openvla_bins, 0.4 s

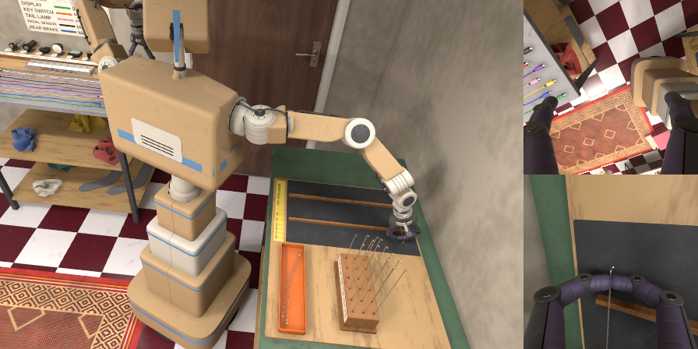R 514 235 1312, 26 72 64, -96 15 23, 0, tips 0 -6 129, 0 6 130. L -534 -495 1627, -9 73 68, 88 37 -29, 126, tips 0 75 146, 0 -74 147. Base. Camera 1030, 9 -73 -68

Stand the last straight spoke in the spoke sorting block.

101 114 117 130 98 159 1 128 126 129 128 130 130 128 128 128 128 128 128 255 128 128 128 128 128 128 128 128 128
